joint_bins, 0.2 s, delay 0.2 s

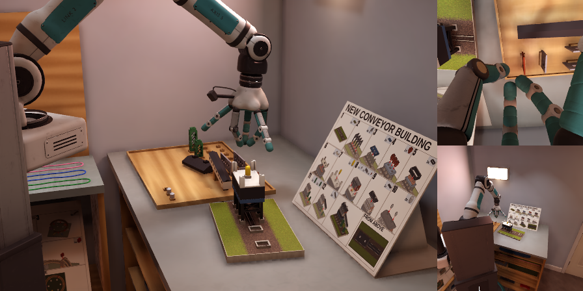R joints 36 39 90 0 58 -26, 515 -333 154, -9 7 -99, 98 -19 -10, 14, tips 0 -15 147, 112 -36 130, 9 13 147, -9 12 147, -113 -37 129. Torso joints 763. Base. Camera -912 -1141 661, 81 50 -30, 52 -85 -2

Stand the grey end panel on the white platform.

123 135 120 129 131 88 22 128 128 128 128 128 128 128 128 128 128 128 128 128 128 128 128 128 128 128
